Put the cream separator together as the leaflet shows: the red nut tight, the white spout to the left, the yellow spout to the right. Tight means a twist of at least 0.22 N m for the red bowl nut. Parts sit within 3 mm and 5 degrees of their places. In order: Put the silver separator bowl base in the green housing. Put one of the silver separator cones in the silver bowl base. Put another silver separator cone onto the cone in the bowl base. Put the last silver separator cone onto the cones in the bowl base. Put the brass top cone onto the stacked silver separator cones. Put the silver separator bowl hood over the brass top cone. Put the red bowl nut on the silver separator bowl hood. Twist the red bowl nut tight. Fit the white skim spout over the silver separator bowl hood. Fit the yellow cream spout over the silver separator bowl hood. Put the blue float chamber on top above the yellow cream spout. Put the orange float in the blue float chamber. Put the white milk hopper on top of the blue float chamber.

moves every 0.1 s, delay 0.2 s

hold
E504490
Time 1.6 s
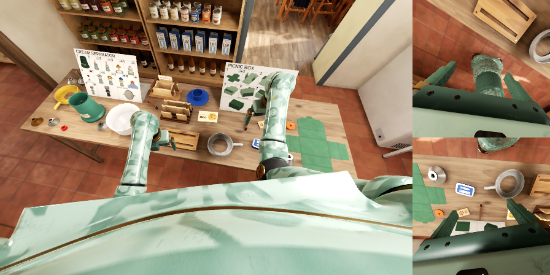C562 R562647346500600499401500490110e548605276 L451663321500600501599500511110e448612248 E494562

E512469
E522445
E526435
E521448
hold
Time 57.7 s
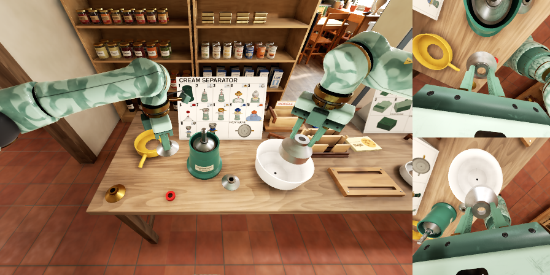C546 R571584326500600500576500434039e623536277 L469596334499600499538500407029e409543301 E500546

L549482524501505500500e558494510
L541503520501505499500
L527519513501503499500
L511524506
L502521501
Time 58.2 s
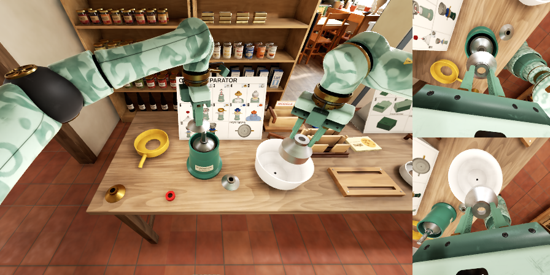C546 R571584326499600500576500434039e623536277 L495581346499600499528499404029e438537307 E500546

L498513500
L499506500
hold
hold
hold
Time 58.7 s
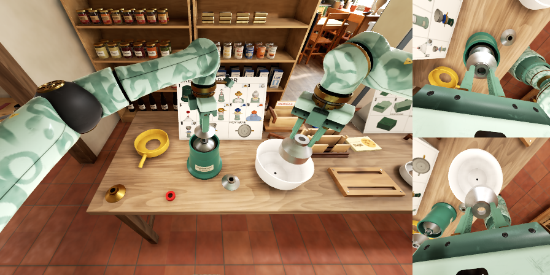C546 R571584326499600500576500435039e623536277 L500591349500600500527500404029e441542307 E500546

L498500498
L498501498
L498503498
L499504499
L499506499
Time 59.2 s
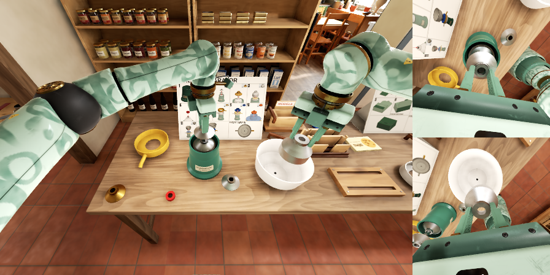C546 R571584326499600500576500434039e623536277 L499591348500600500527500404029e440543307 E500546

L500508499
L500513499
L500518500
L499522500
L499521499
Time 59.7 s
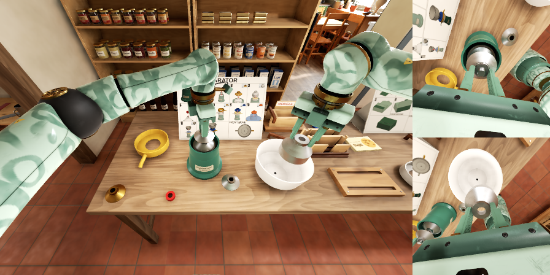C546 R571584326499600500576500434039e623536277 L499597348500600500527500404029e440545307 E500546

L499517499
L500511499
L500506499
L500503499
hold
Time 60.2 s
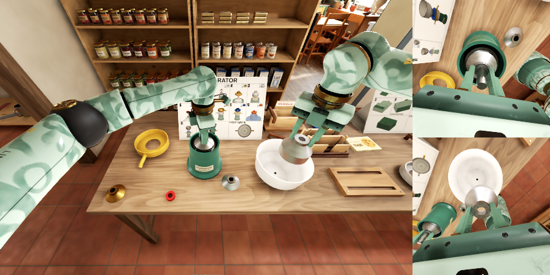C546 R571584326499600500576500434039e623536277 L499605348500600500527500404029e440551307 E500546

hold
L500500500500500500500
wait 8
L500499500500500500526
hold
hold
